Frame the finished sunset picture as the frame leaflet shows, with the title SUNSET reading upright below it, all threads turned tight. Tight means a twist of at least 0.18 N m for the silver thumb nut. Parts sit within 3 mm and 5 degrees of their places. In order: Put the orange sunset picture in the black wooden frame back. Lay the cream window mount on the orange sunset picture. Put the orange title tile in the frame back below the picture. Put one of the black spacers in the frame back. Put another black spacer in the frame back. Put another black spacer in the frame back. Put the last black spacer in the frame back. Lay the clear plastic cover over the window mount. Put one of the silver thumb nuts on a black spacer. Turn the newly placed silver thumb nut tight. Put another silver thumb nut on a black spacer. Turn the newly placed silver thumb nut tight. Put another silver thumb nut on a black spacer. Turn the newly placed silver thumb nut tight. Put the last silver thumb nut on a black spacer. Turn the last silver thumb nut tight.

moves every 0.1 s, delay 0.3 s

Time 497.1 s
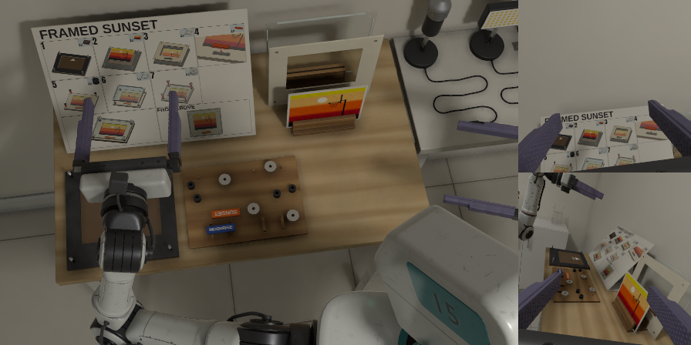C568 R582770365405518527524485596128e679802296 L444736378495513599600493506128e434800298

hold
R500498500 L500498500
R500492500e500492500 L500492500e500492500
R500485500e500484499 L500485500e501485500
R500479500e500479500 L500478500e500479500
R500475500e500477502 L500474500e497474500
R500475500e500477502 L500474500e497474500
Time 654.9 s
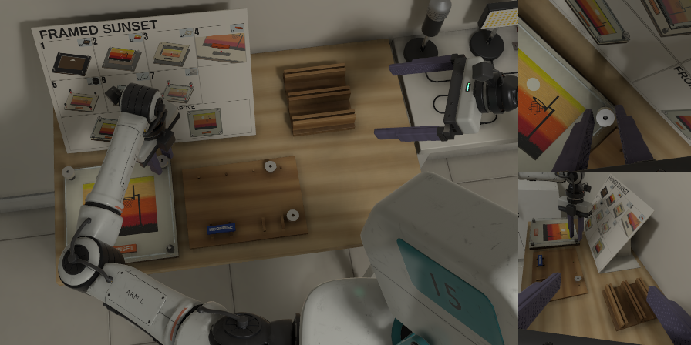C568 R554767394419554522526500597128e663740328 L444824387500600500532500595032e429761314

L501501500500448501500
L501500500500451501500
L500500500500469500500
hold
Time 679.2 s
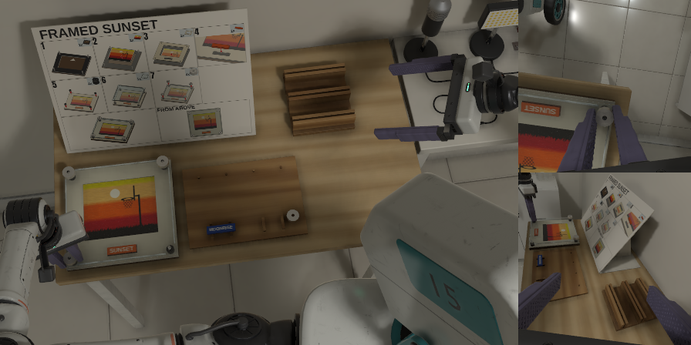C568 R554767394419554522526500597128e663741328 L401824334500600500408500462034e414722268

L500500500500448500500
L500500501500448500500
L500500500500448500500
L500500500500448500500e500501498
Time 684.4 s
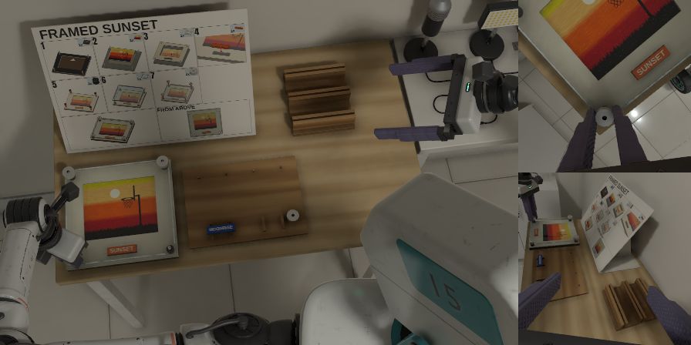C568 R554767394419554522526500597128e663741328 L401824334500600500581500442024e414721269

L500499500500552500500
L500499500500552500500
L500499500500553500500
L500499500500553500500
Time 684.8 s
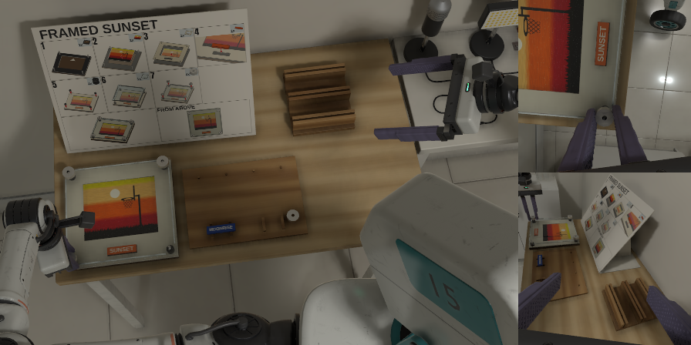C568 R554767394419554522526500597128e663741328 L401824334500600500517500401024e414722268

L500499500500552500500
L500499500500552500500
L500499500500549500510e500502497
L500499500500530500508
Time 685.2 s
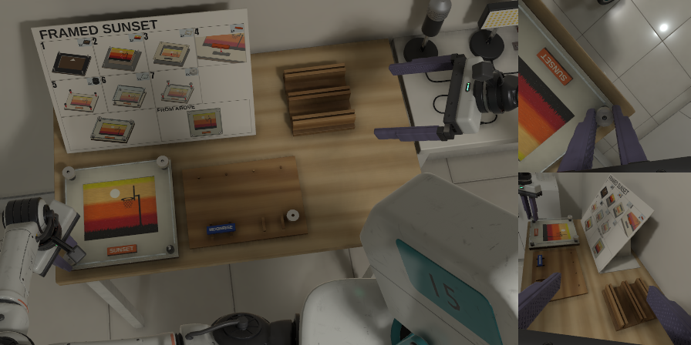C568 R554767394419554522526500597128e663741328 L401824334500600500442500419024e414722269

L500499500500506500500
L500499500500479500500
L500500500500458500500
L500501500500449500500
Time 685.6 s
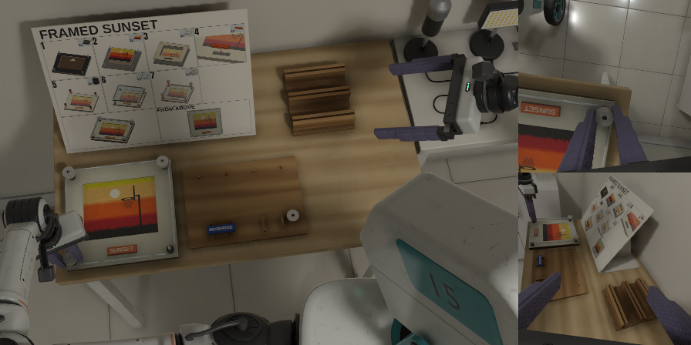C568 R554767394419554522526500597128e663741328 L401824334500600500408500461032e414722268

L500500500500448500500
L500500500500448500500
L500500500500448500500e500501498
L500500500500448500500
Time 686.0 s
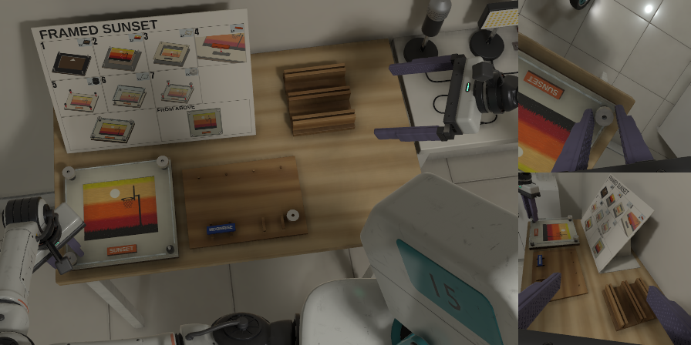C568 R554767394419554522526500597128e663741328 L401824334500600500447500416032e414722269

L501500500500448500500
L501500500500448500500
L500500500500448500500
L500500500500448500500
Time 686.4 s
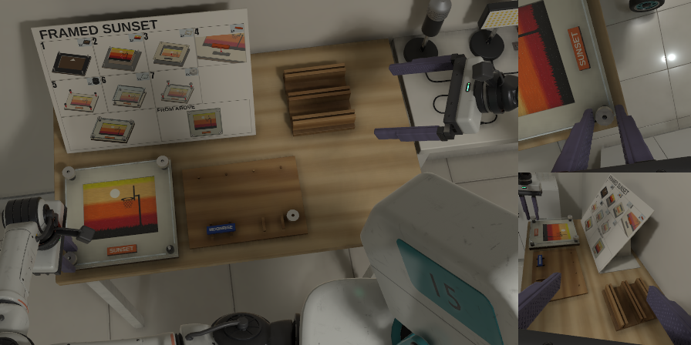C568 R554767394419554522526500597128e663741328 L401824334500600500522500402032e414722269

L500500500500448500500e500500500
L500500500500448500500
L500500500500447500500
L500500500500447500500
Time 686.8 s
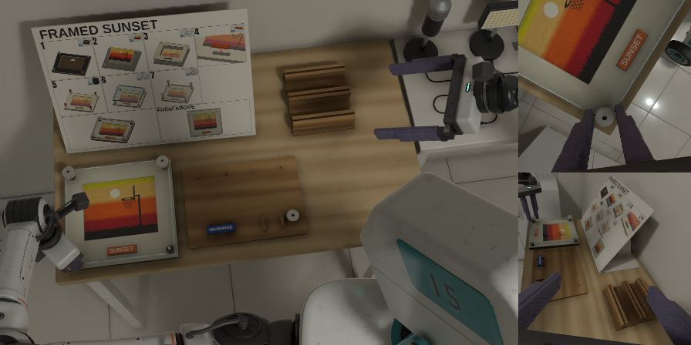C568 R554767394419554522526500596128e663741328 L401824334500600500584500446032e414721269

L500500500500448500500e500501498
L500500500500448500500
L500500500500448500500
L500500500500448500500
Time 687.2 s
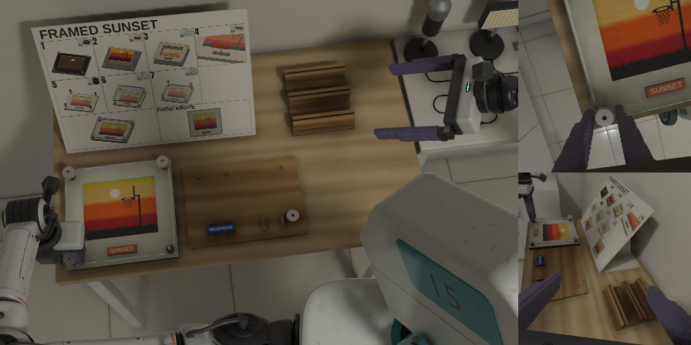C568 R554767394419554522526500596128e663741328 L401824334500600500598500522032e414721269

L500500500500448500500
L500500500499448500500
L500500500499448500500
L500500500500448500500e500501499
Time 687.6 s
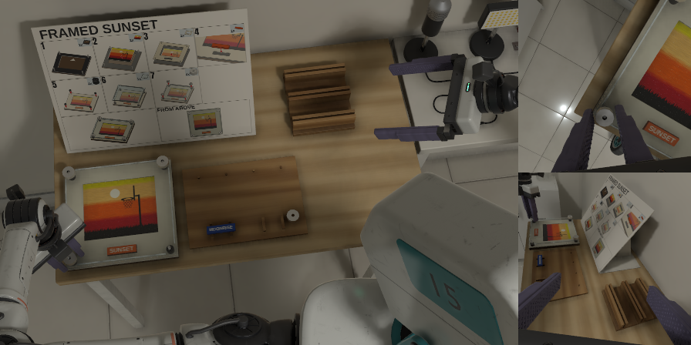C568 R554767394419554522526500596128e663741328 L401824334500600500554499584032e414720269

L500500500500448500500
L500500500500448500500
L500500500500448500500
L500500500500448500500
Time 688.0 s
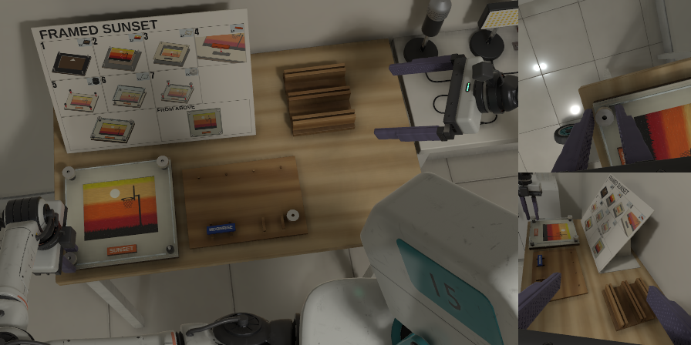C568 R554768394419554522526500597128e663741328 L401824334500600500478500598032e414720269

L500499500500451500500
L500500500499469500500
hold
L500500500500499500500
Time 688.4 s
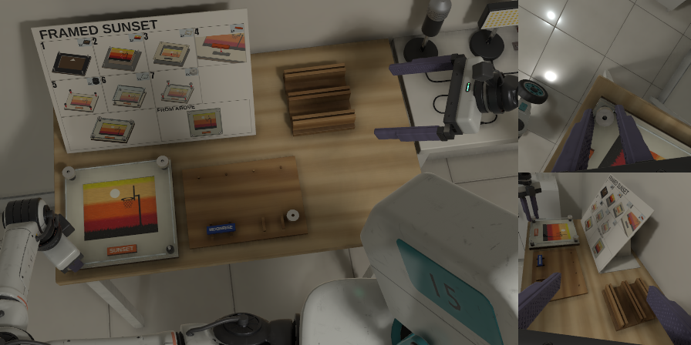C568 R554767394419554522526500596128e663741328 L401824334500600501416500554032e414719270

hold
hold
L500500500500501500488
L500500500500504500500
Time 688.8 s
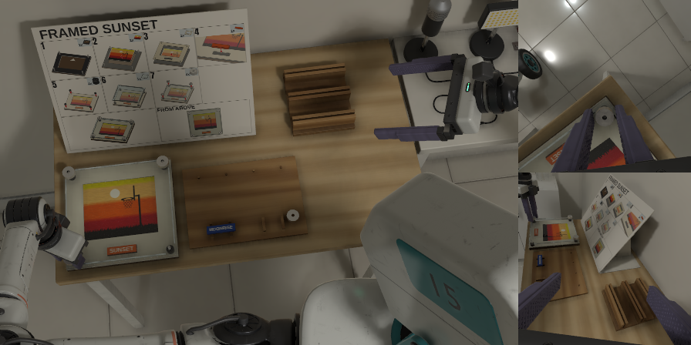C568 R554767394419554522526500597128e663741328 L401824334500600500408500538032e414719270

L500500500500522500500e499505499
L500500500500542500500
L500500500500551500500
L500500500500552500500
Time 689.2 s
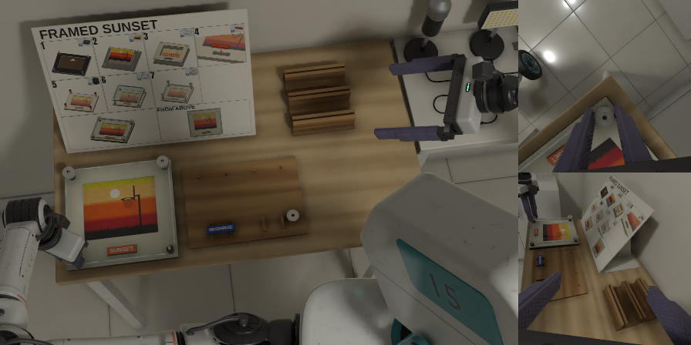C568 R554767394419554522526500597128e663740328 L401824334500600500410500544024e414720269

L500500500500552500500
L500500500500552500500
L500500500500552500500
L500500500500552500500
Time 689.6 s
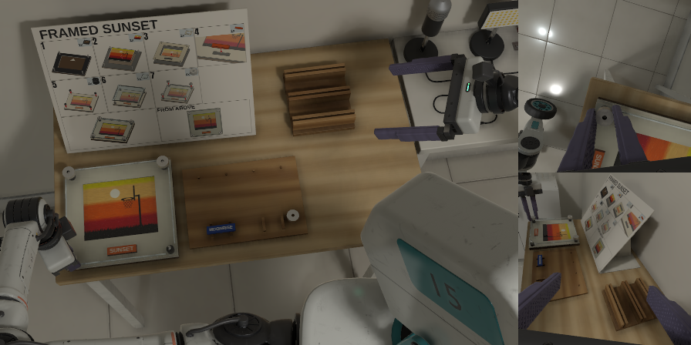C568 R554767394419554522526500597128e663740328 L401824334500600500465500594024e414720269

L500500500500552500500e500503498
L500500500500553500500
L500500500500553500500
L500500500500552500500
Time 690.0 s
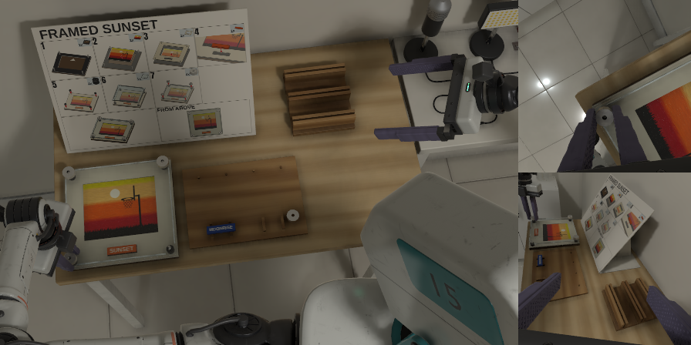C568 R554767394419554522526500597128e663741328 L401824334500600500541500591024e414721269

L500500500500552500500
L500500500500552500500
L500500500500552500500e500502497
L500500500500552500500
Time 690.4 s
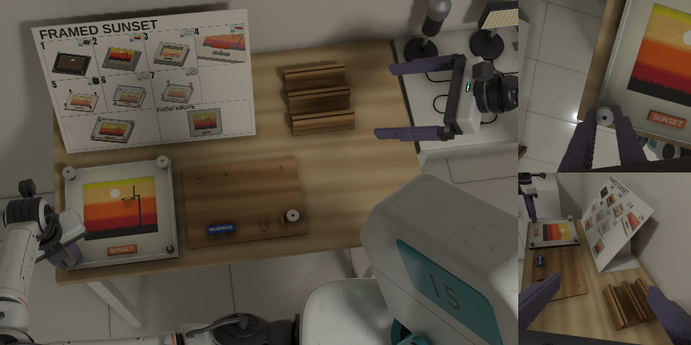C568 R554767394419554522526500596128e663741328 L401824334500600500593500535024e414721269

L500500500500552500500
L500500500500553500500
L500500500500553500500
L500500500500552500500
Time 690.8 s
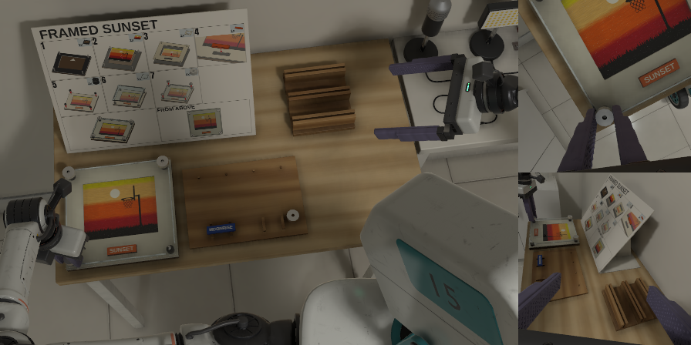C568 R554767394419554522526500597128e663741328 L401824334500600500591500459024e414721269

L500500500500552500500
L500500500500552500500e500503497
L500499500500552500500
L500499500500552500500
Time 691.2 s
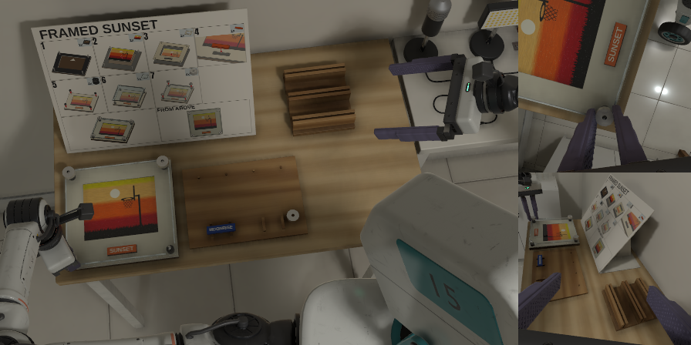C568 R554767394419554522526500597128e663741328 L401824334500600500535500406024e414721269

L500499500500552500500
L500499500500552500500
L500499500500552500500
L500499500500549500510
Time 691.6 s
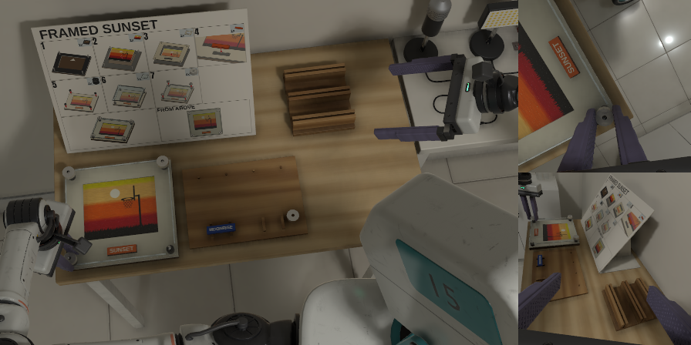C568 R554767394419554522526500597128e663741328 L401824334500600500459500409024e414722268

L500499500500530500508
L500499500500507500500
L500500499500479500500
L500501499500458500500e500502498
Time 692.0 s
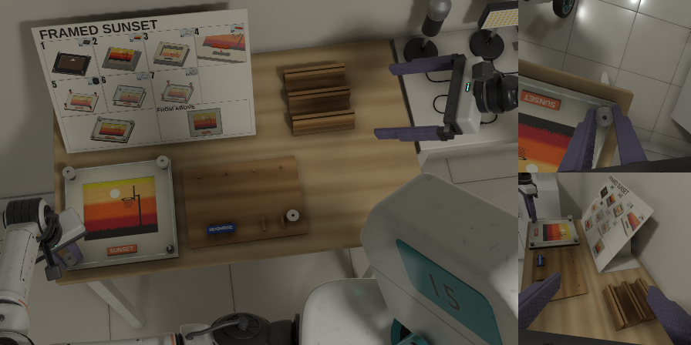C568 R554767394419554522526500597128e663741328 L401824334500600500409500459025e414722268

L500500500500449500500
L500500501500448499500
L500500500500448499500
L500500500500448500500
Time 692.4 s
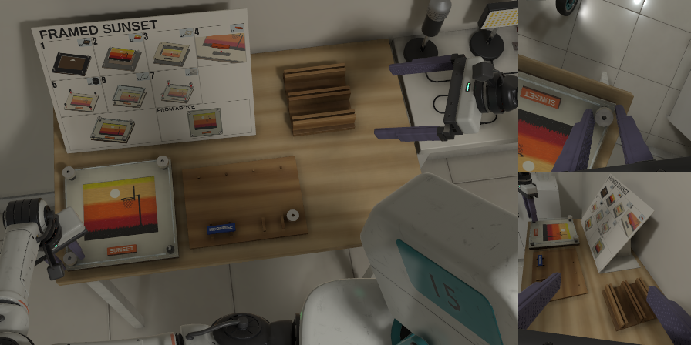C568 R554767394419554522526500597128e663741328 L401824333500600500431500428032e414722268

L501500500500448500500
L500500500500448500500
L500500500500448500500e500501498
L500500500500448500500
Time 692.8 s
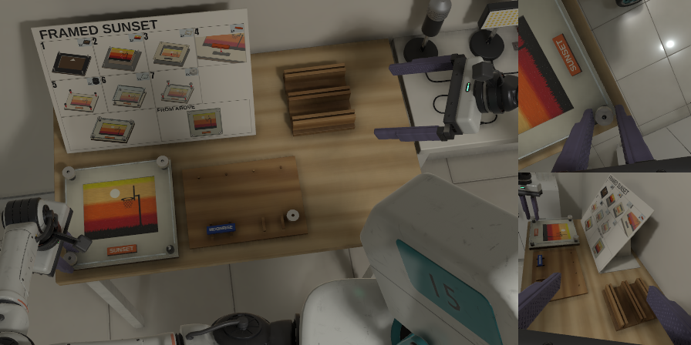C568 R554767394419554522526500596128e663741328 L401824334500600500502500400032e414721269

L500500500500448500500
L500500500500447500500
L500500500500448500500
L500500500500448500500
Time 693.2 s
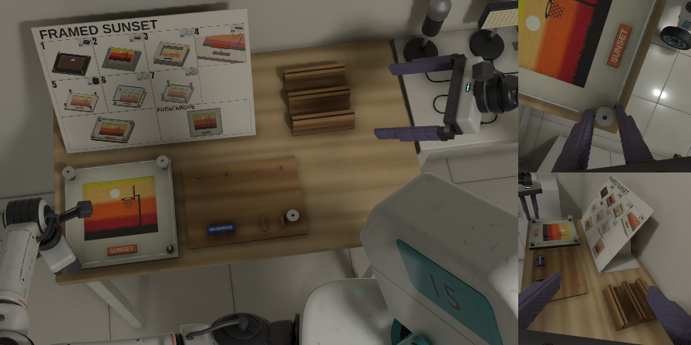C568 R554767394419554522526500597128e663741328 L401824334500600500572500431032e414721269

L500500500500448500500e500500498
L500500500500448500500
L500500500500448500500
L500500500500448500500
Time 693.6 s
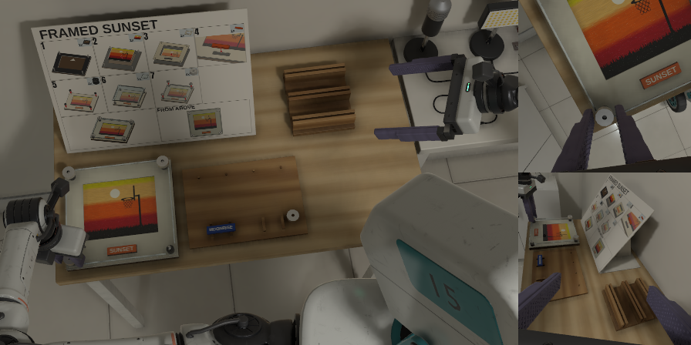C568 R554767394419554522526500596128e663741328 L401824334500600500600500502032e414721269

L500500500500448500500
L500500500500448500500
L500500500500447500500e500501499
L500500500500447500500
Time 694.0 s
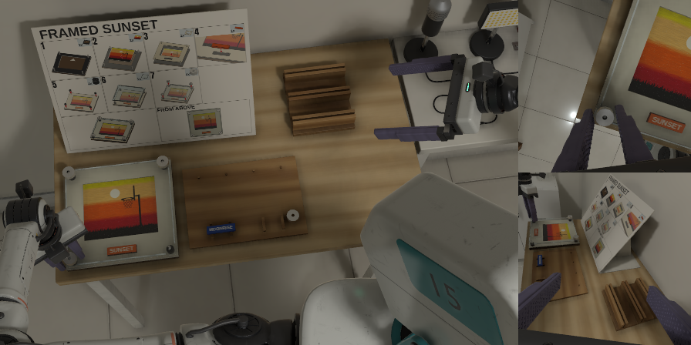C568 R554767394419554522526500596128e663741328 L401824334500600500569500572032e414720269

L500500500500448500500
L500500500500448500500
L500500501500448500500
L500500500500448500500
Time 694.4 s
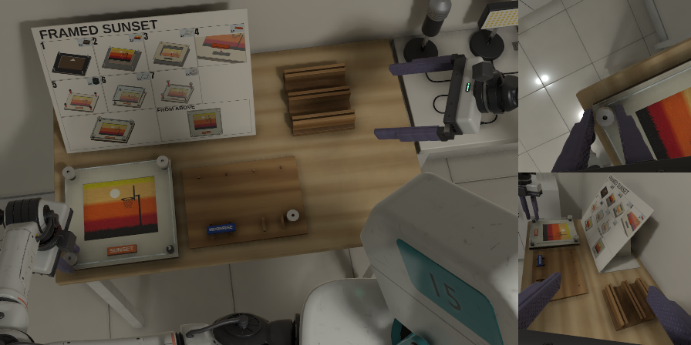C568 R554767394419554522526500597128e663741328 L401824334500600500497500600032e414720269

L500500500500448500500e500501498
L500500499500452500500
L500500500500470500500
L500500500499489500500
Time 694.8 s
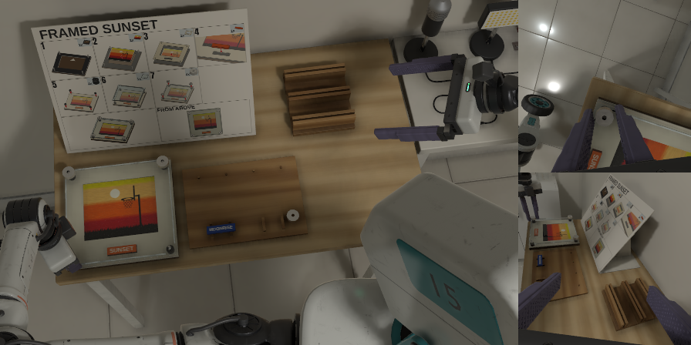C568 R554767394419554522526500596128e663741328 L401824334500600500428500569032e414720269

hold
hold
L500500500500501500482
L500500500500504500500
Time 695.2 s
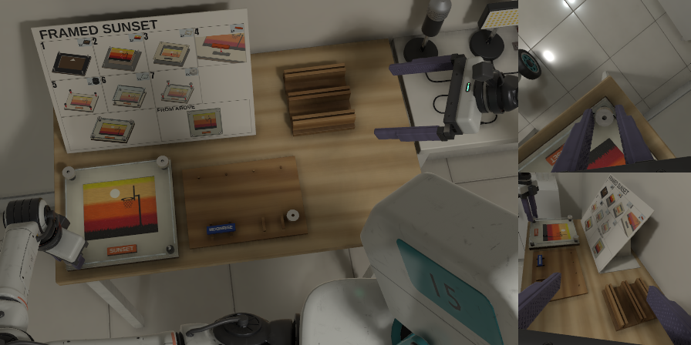C568 R554767394419554522526500596128e663741328 L401824334500600500408500538032e414720270

L500500500500522500500
L500500500500540500500
L500500500500548499500
L500500500500550499500
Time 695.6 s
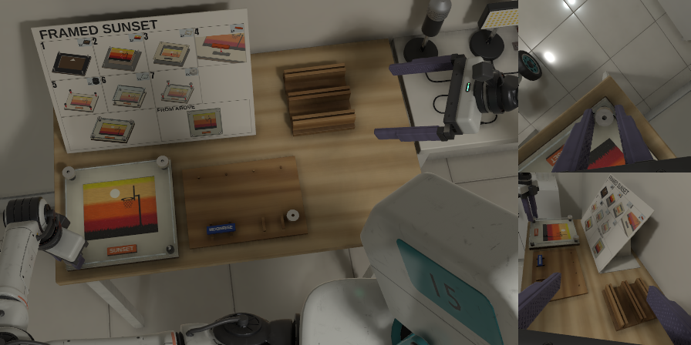C568 R554767394419554522526500597128e663741328 L401824334500600500410500544024e414720270

L500500500500551500500
L500500500500551500500
L500500500501550500500e500503496
L500500500501550500500
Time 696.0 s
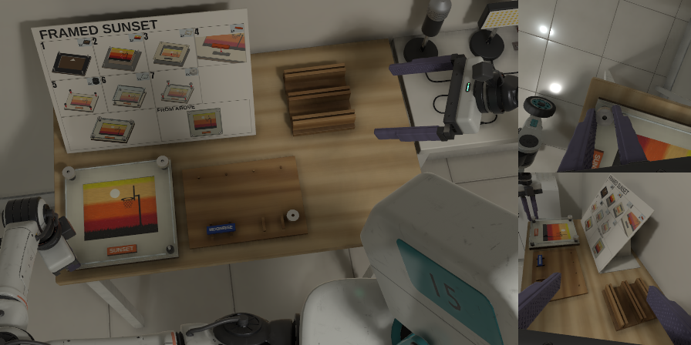C568 R554767394419554522526500597128e663741328 L401824334500600500462500592024e414720270

L500500500500550500500
L500500500500550500500
L500500500500550500500
L500500500500547500500
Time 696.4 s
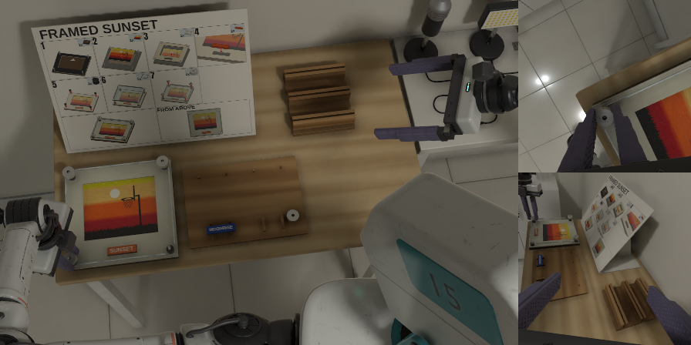C568 R554767394419554522526500597128e663741328 L401824334500600500536500593024e414721269

L500500500500530500500
hold
hold
L500500500500500500500
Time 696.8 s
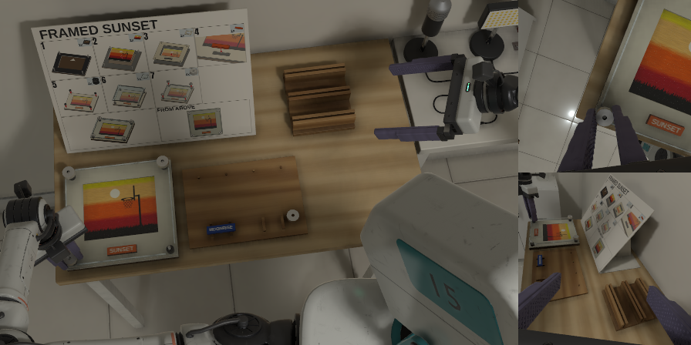C568 R554767394419554522526500597128e663741328 L401824334500600500587500549024e414721269

L500500500500503500500
L500500500500516500500
L500500500500530500500
L500500500500537500500
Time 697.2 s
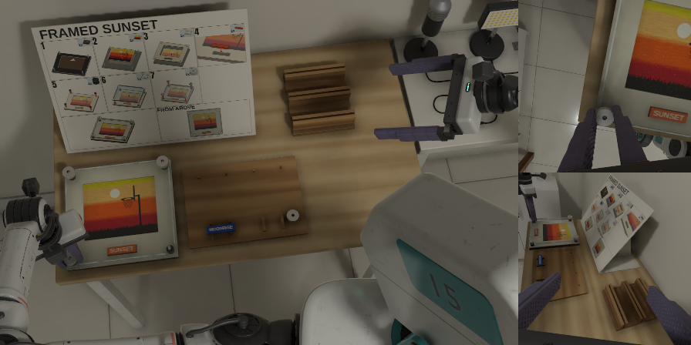C568 R554767394419554522526500597128e663741328 L401824334500600500589500545024e414721269

L500499500500539500500
L500499500500539500500e500502497
L500499500500537500500
L500500500500490500500
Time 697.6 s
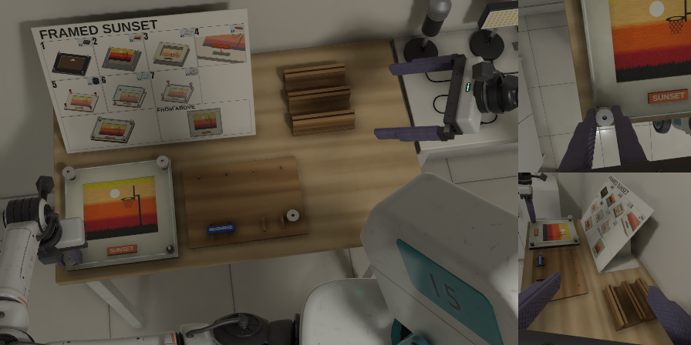C568 R554767394419554522526500597128e663741328 L401824334500600500600500502024e414721269

hold
hold
hold
hold
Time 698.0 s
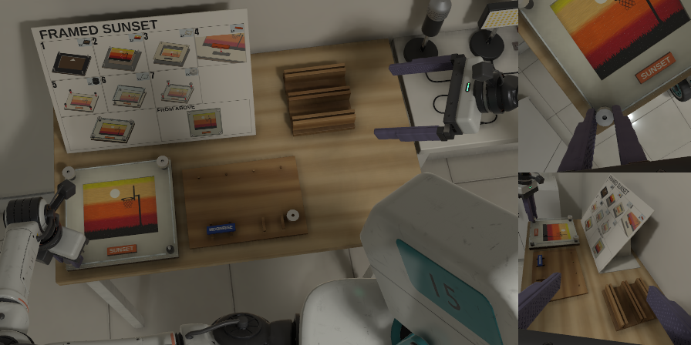C568 R554767394419554522526500597128e663741328 L401824334500600500599500487023e414721269

L500499500500508500500
L500499500500516500500
L500499500500520500500
L500499500500520500500
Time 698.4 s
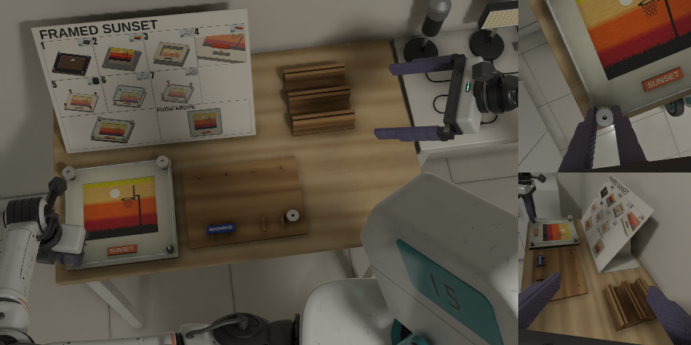C568 R554767394419554522526500597128e663741328 L401824334500600500599500484023e414721269

L500499500500520500500
L500499500500518500500
L500499500500512500500
hold
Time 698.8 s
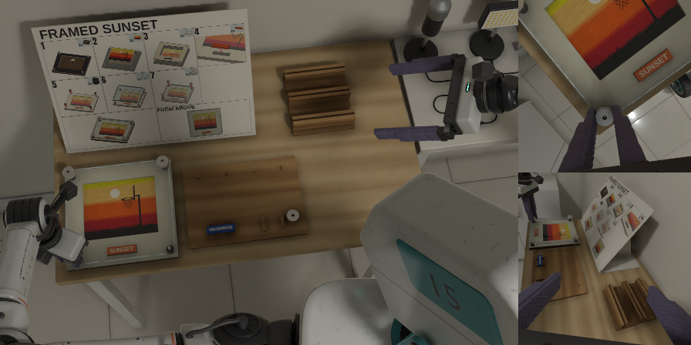C568 R554767394419554522526500597128e663741328 L401824334500600500590500457023e414721269

hold
hold
hold
L500498500
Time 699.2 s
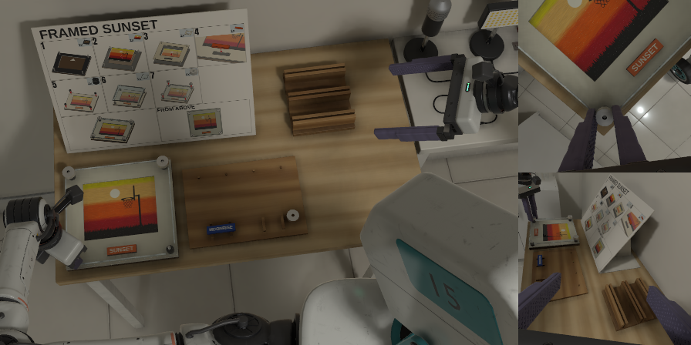C568 R554767394419554522526500596128e663741328 L401824334500600500585500448023e414721269

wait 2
L500498499500517500500
L500498499500530500500
L500498499500523500500
L500500500500493500500
L500500500500487500500
hold
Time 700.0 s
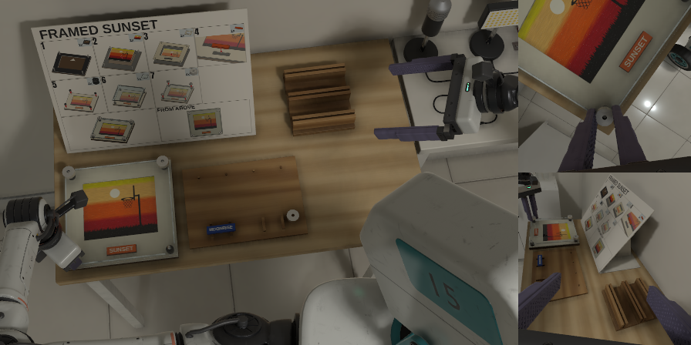C568 R554767394419554522526500596128e663741328 L401824334500600500569500428023e414721269

hold
hold
L500499501500499500511
hold
hold
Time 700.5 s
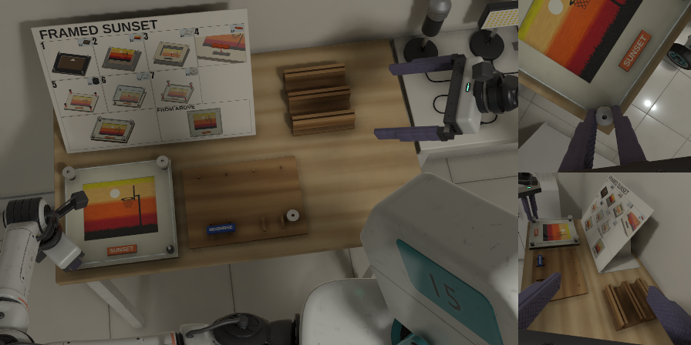C568 R554767394419554522526500597128e663741328 L401824333500600500575500434023e414721269

hold
L500500499
hold
hold
hold
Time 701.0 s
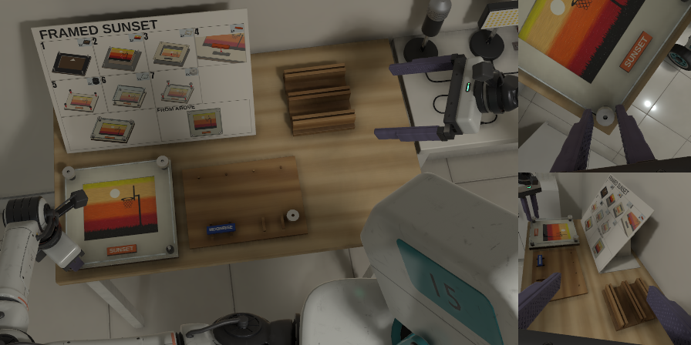C568 R554767394419554522526500597128e663741328 L401824334500600500576500435034e414721269

hold
hold
L500501500
hold
hold
L500500500500500500480
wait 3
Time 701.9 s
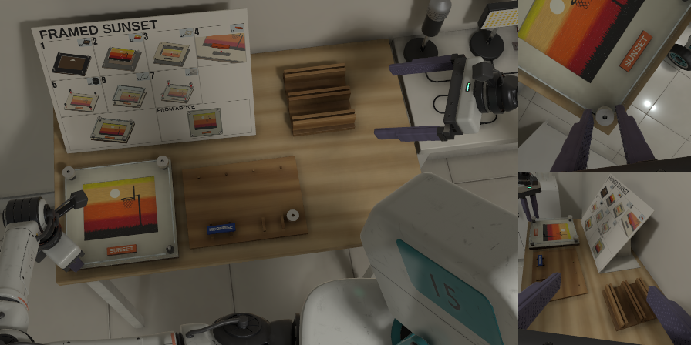C568 R554767394419554522526500597128e663741328 L401824334500600500576500435034e414721269

hold
hold
L500500500500507500500
L500500500500515500500
L500500500500520500500
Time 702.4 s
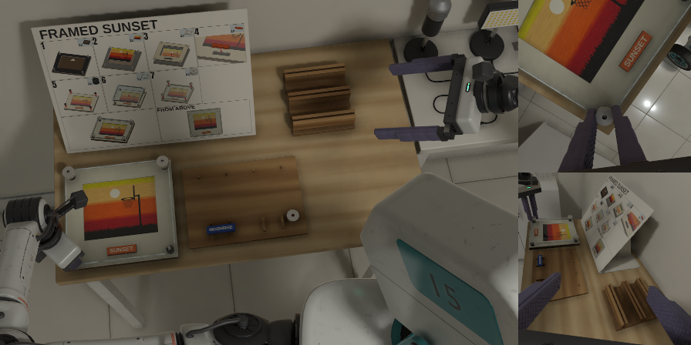C568 R554767394419554522526500597128e663741328 L401824334500600500576500435023e414721269

L500500500500494500500
hold
hold
hold
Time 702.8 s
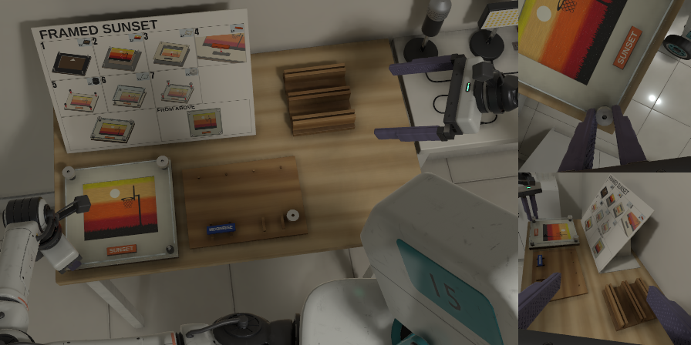C568 R554767394419554522526500597128e663741328 L401824334500600500565500424023e414721269

hold
L500500500500499500511
hold
hold
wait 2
